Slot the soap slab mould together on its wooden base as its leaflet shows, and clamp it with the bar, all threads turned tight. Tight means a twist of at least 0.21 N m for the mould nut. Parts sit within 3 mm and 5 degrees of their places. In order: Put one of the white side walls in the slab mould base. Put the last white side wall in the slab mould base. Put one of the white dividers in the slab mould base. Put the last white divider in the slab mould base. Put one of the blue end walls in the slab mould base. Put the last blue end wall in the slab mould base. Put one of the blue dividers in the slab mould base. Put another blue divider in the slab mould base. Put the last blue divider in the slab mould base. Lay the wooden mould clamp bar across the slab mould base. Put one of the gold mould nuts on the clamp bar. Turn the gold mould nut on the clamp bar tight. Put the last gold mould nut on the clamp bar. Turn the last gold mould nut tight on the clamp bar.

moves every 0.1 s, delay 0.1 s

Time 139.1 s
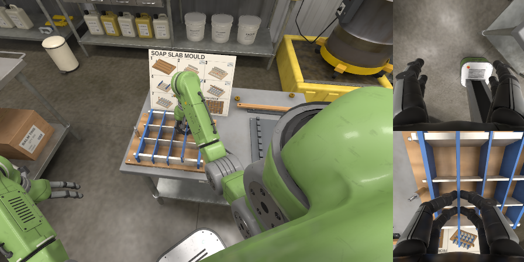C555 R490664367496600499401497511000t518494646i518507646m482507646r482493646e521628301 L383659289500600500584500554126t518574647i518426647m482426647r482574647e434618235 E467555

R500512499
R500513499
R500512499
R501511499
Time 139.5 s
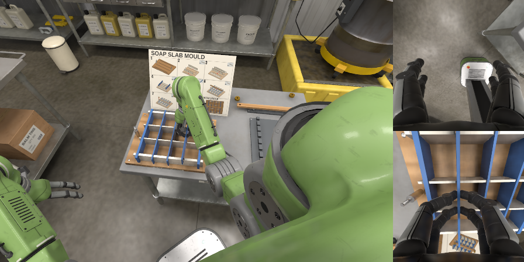C555 R490669367496600499401497511000t518494646i518507646m482507646r482493646e521630301 L383659289500600500584500554126t518574647i518426647m482426647r482574647e434618235 E467555

R501512499
R500514499
R500512499
R501508498
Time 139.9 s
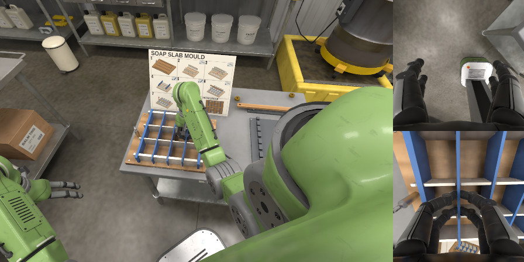C555 R490675367496600499401497511000t518494646i518507646m482507646r482493646e521633300 L383659289500600500584500554126t518574647i518426647m482426647r482574647e434618235 E467555

R501503498
hold
hold
R500500499t500517491i500474486m500475486r500525486
Rt500499500i500499500m500499500r500501500
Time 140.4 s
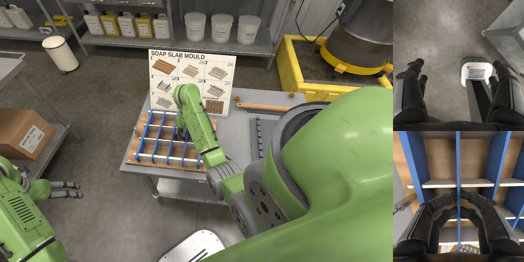C555 R490677367496600499401496511000t518494646i518507646m482507646r482493646e522634299 L383659289500600500584500554126t518574647i518426647m482426647r482574647e434618235 E467555

Ri500501500m500501500r500499500
Rt500499500i500501500m500501500r500499500
Rt500499499i500501499m500501499r500499499
Rt500498499i500502499m500502499r500498499
Rt500494500i500506500m500506500r500494500
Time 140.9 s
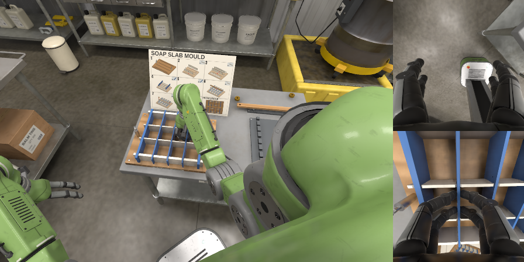C555 R490677367496600499401496511003t518491646i518510647m482510647r482490646e522634299 L383659289500600500584500554126t518574647i518426647m482426647r482574647e434618235 E467555

Rt500493501i500506500m500507500r500493501
Rt500496501i500504500m500505500r500496501
Rm500502500
R501495499
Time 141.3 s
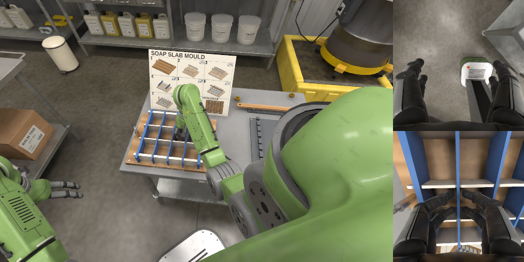C555 R490677367496600499401496511015t518484646i518515647m482516646r482484646e522634299 L383659289500600500584500554126t518574647i518426647m482426647r482574647e434618235 E467555

R501487499
R500477499
R500467500
R500467500
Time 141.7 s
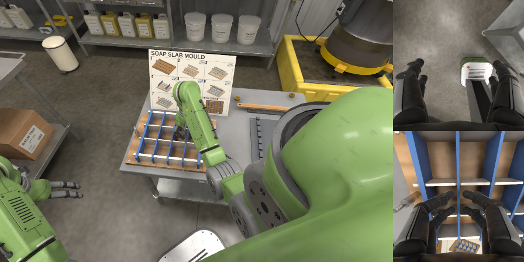C555 R490670367496600499401496511015t518485647i518516646m482516646r482485647e521630300 L383659289500600500584500554126t518574647i518426647m482426647r482574647e434618235 E467555

R501475499
R500484499
R501493499
hold
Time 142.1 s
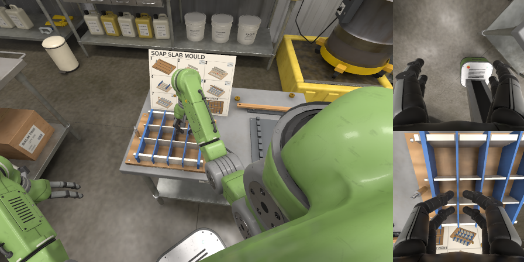C555 R490661367496600499401496511015t518485647i518516646m482516646r482485647e521626302 L383659289500600500584500554126t518574647i518426647m482426647r482574647e434618235 E467555

hold
hold
R500499499 B498498502
Re501496498 B493492510
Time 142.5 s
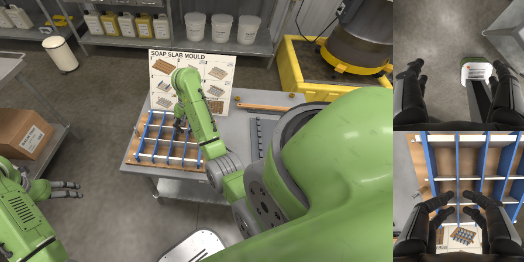C555 R490660367496600499401497511015t518485647i518516646m482516646r482485647e521626301 L383659289500600500584500554126t518574647i518426647m482426647r482574647e434618235 E467555

Re501493498 Le499501501 B486484520
B478476531
B472468540
B467461547
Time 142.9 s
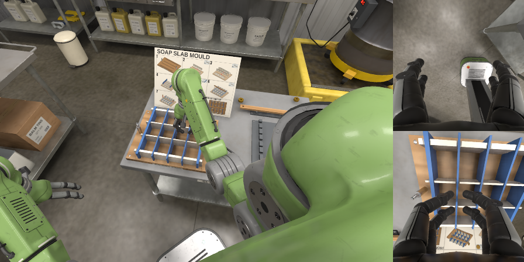C555 R491661367497600499401497511015t518485647i518516646m482516646r482485647e522625300 L384661289501600500584500554126t518574647i518426647m482426647r482574647e434619236 E467555

B462456554
B459453559
B459450561
B459449562
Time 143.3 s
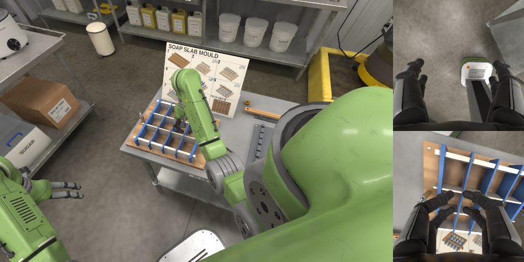C555 R490661367496600499401496511015t518485647i518516646m482516646r482485647e519625302 L383660289500600500584500554126t518574647i518426647m482426647r482574647e431619238 E467555

B459450561
B460453558
B464458553
B468463547
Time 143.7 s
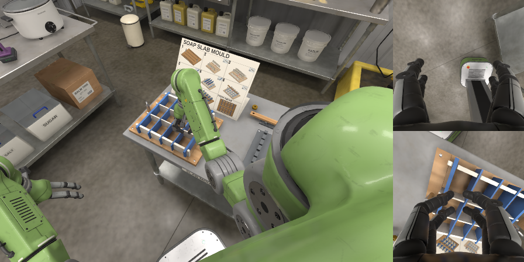C555 R489661367496600499401496511015t518485647i518516646m482516646r482485647e519625302 L383660290500600500584500554126t518574647i518426647m482426647r482574647e430619238 E467555

B473469538
B480477529
B487486518
B494494508
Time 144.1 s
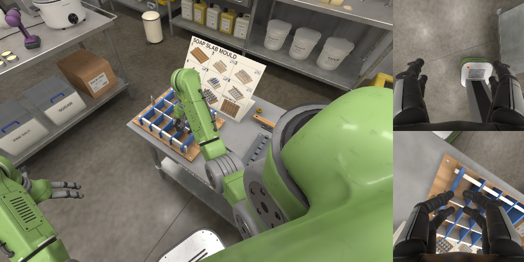C555 R489661367496600499401496511015t518485647i518516646m482516646r482485647e519625302 L382660290500600500584500554126t518574647i518426647m482426647r482574647e432619236 E467555

hold
hold
hold
hold
